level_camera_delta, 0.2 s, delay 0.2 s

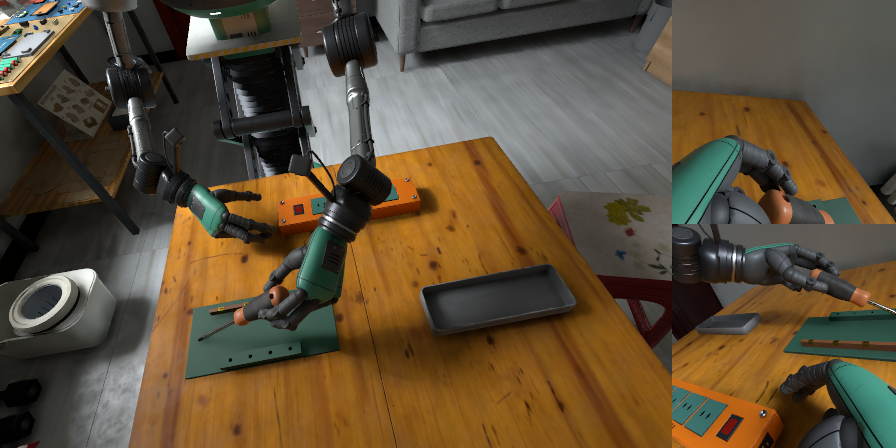R -206 507 463, 77 56 30, 36 0 -93, 89, tips 15 -5 124, 24 99 126, 6 99 125, -10 40 66, -21 39 60. L -143 451 238, -79 61 -10, -13 0 99, 28, tips 15 -25 124, 24 -68 125, 6 -68 125, -10 -41 61, -21 -40 55. Base. Camera 1237, -8 77 64, 99 10 0

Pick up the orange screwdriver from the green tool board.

R500500500t500500500i500500500m500500500r500500500l500499500 L498469499496510496482t503476492i499510497m499512496r500499499l500500498 B500500500
